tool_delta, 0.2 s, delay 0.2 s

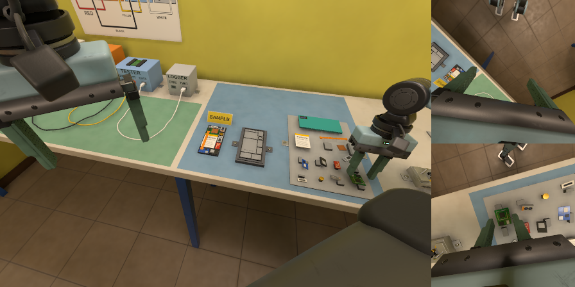R 386 419 312, -6 98 -20, -97 -1 26, 40. L -162 191 189, 0 100 0, -91 0 -42, 110. Base. Camera 454, 0 71 71, 100 0 0

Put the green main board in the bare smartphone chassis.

R500500514 L500500500 B500500500
